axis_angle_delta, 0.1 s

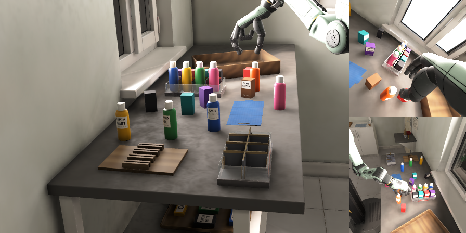R 417 -324 155, 1 1 -100, 99 -14 1, 46, tips 19 24 148, 31 89 150, 8 89 150, -13 48 79. Base. Camera 393 1310 482, 18 -92 -34, -98 -17 -6

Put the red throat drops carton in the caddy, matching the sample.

position: -0.2 -4.5 -1.8; rotation: -0.15 0.07 -0.99 5.0; thumb: 0.0 0.1 0.0; index: 0.0 -0.1 0.0; middle: 0.0 -0.1 0.0; ring: 0.0 0.1 0.0
